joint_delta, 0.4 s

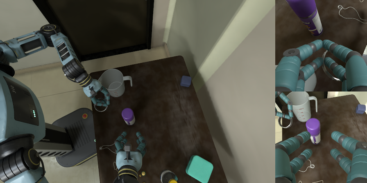R joints -2 72 31 108 -65 86 -131, 439 -340 288, 39 66 -64, 87 -50 1, 35, tips 19 -26 131, 19 25 131, -19 26 131, -19 -25 131. L joints 69 23 -73 116 -117 68 -86, 408 -108 160, 22 -60 -77, -98 -15 -16, 0, tips 19 9 131, 19 -4 131, -19 -3 131, -19 13 131. Torso joints 621. Camera 455 -403 922, 14 32 -94, 88 -48 -3

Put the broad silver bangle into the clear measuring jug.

Rt500500500i500501500m500500500r500500500 L654470517410584672409500t500498499i500504498m500505498r500495499
